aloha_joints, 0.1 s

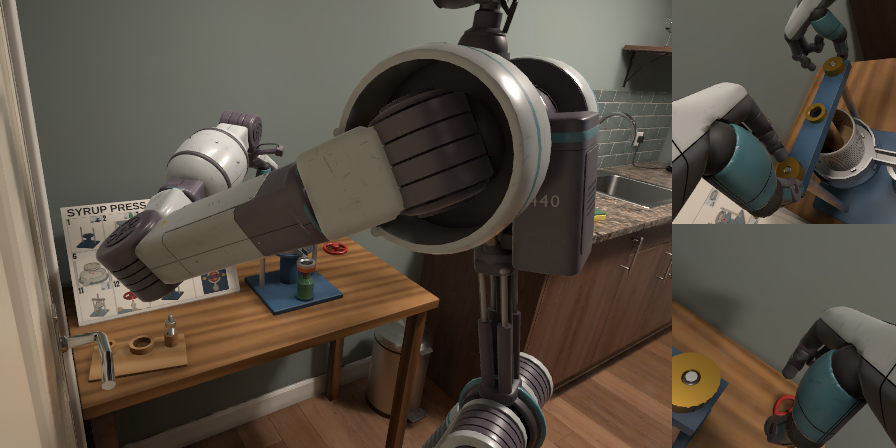R joints 39 72 -39 116 38 -67 60, 621 -440 205, 1 -1 -100, 96 -29 1, 31, tips 21 22 153, 22 94 154, 8 54 93. L joints 70 16 -61 97 58 -73 2, 653 -173 279, 2 0 -100, -42 91 -1, 13, tips 26 -34 153, 23 -80 155, 8 -56 79. Torso joints 546. Base. Camera -184 685 705, 52 -77 -37, -80 -59 8
[1.218, 0.287, -1.056, 1.699, 1.008, -1.271, 0.029, 0.11, 0.026, -0.034, 0.153, 0.023, -0.080, 0.155, 0.008, -0.056, 0.079, 0.684, 1.249, -0.687, 2.016, 0.669, -1.161, 1.054, 0.26, 0.021, 0.022, 0.153, 0.022, 0.094, 0.154, 0.008, 0.054, 0.093, 0.546, 0.000, 0.000, 0.000]

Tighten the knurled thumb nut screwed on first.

[1.219, 0.286, -1.055, 1.693, 1.019, -1.271, 0.017, 0.12, 0.026, -0.034, 0.153, 0.024, -0.081, 0.155, 0.008, -0.056, 0.079, 0.685, 1.247, -0.687, 2.015, 0.669, -1.162, 1.053, 0.26, 0.021, 0.022, 0.153, 0.022, 0.093, 0.154, 0.008, 0.055, 0.093, 0.546, 0.000, 0.000, 0.000]
